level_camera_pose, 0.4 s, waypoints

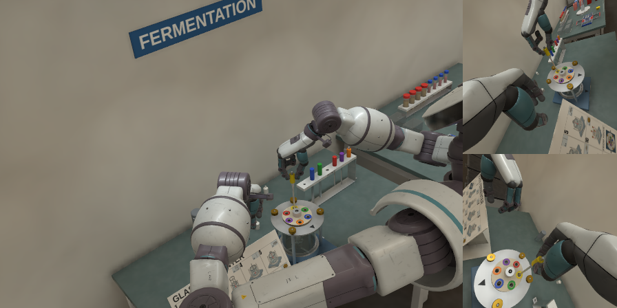R 93 1029 1377, -2 100 3, -99 -2 12, 3, tips 24 43 152, 26 75 155, 9 56 78. L -52 1046 1184, -1 100 0, -17 -1 -99, 30, tips 22 -33 153, 34 -84 155, 9 -83 154. Base. Camera 1378, -7 55 83, 99 12 0
R523757594498600503401498512003t500500500i500500500m500500500 L487761546499600500483499401030t500500500i500500500m500500500 B500500500

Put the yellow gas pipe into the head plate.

R523772594499600503401498512000t502521492i502480493 L487762546499600500483499401031i499500500m499500500
